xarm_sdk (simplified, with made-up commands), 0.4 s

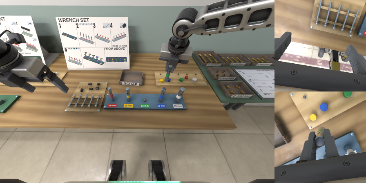R 507 -156 132, 25 -7 -96, -28 -96 0, 16. L 348 314 169, 17 0 -99, -1 -100 0, 110. Base. Head 0 50. Camera 117 0 429, 64 0 -77, 0 -100 0
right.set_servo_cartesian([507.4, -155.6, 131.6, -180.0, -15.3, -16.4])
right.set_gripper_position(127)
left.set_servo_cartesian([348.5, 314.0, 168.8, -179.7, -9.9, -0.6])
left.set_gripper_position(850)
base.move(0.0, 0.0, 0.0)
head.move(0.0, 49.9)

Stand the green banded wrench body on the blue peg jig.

right.set_servo_cartesian([450.7, -52.8, 131.6, -179.8, -15.1, -16.4])
right.set_gripper_position(0)
left.set_servo_cartesian([348.3, 314.1, 168.5, -179.7, -9.9, -0.6])
